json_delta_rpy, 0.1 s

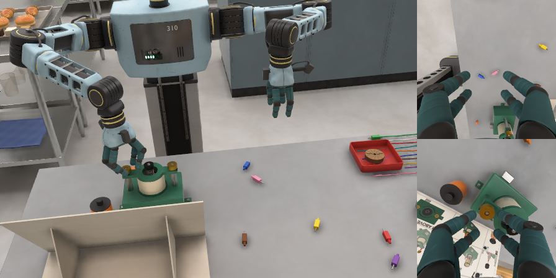R 534 -115 161, 14 10 -99, -59 80 0, 33, tips 18 -24 131, 19 26 131, -19 20 129, -19 -20 129. L 413 326 236, 0 0 -100, 100 0 0, 54, tips 19 35 131, 19 -35 131, -19 -35 131, -19 34 131. Base. Camera 1477 76 885, -82 3 -57, 8 99 -6

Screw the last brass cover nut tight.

{"right": {"position": {"x": -3.2, "y": 1.3, "z": 0.5}, "rotation": {"roll": -0.1, "pitch": -0.1, "yaw": 12.9}, "grip": 0.29, "middle": {"middle_x": 0.0, "middle_y": 0.2, "middle_z": 1.0}, "ring": {"ring_x": 0.0, "ring_y": -1.3, "ring_z": 0.9}}, "left": {"grip": 0.49}}
